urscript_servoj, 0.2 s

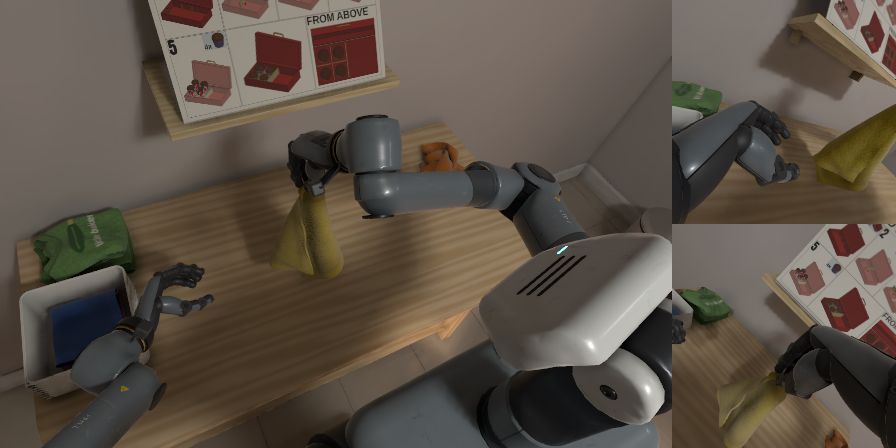R joints 60 43 -46 129 43 -100 68, 521 -17 1154, 8 1 -100, 98 17 8, 0, tips 15 40 122, 24 56 125, 6 57 124, -13 50 121. L joints 29 92 -71 121 59 18 80, 503 204 968, 4 -89 -45, -100 -3 -1, 40, tips 17 -18 124, 26 -75 125, 6 -75 125, -15 -75 121. Torso joints 707. Base. Camera 66 227 1757, 48 -34 -81, -46 -88 10
servoj([1.0409, 0.7508, -0.8025, 2.2464, 0.7453, -1.7426, 1.1905]) # right
rq_move(255) # right
set_thumb([0.015, 0.040, 0.122]) # right
set_index([0.024, 0.056, 0.125]) # right
set_middle([0.006, 0.057, 0.124]) # right
set_ring([-0.013, 0.050, 0.121]) # right
servoj([0.5124, 1.6000, -1.2391, 2.1104, 1.0230, 0.3093, 1.4023]) # left
rq_move(148) # left
set_thumb([0.017, -0.018, 0.124]) # left
set_index([0.026, -0.075, 0.125]) # left
set_middle([0.006, -0.075, 0.125]) # left
set_ring([-0.015, -0.075, 0.121]) # left
set_torso([0.707])
set_base([0.000, 0.000, 0.0000])

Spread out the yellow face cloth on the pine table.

servoj([1.0950, 0.7104, -0.8550, 2.2132, 0.7079, -1.8431, 1.3295]) # right
set_thumb([0.022, 0.074, 0.104]) # right
set_index([0.022, 0.035, 0.115]) # right
set_middle([0.006, 0.047, 0.120]) # right
servoj([0.4330, 1.5941, -1.1326, 2.1488, 1.1885, 0.2584, 1.2485]) # left
rq_move(149) # left
set_thumb([0.017, -0.019, 0.124]) # left
set_base([0.000, 0.000, -0.0001])
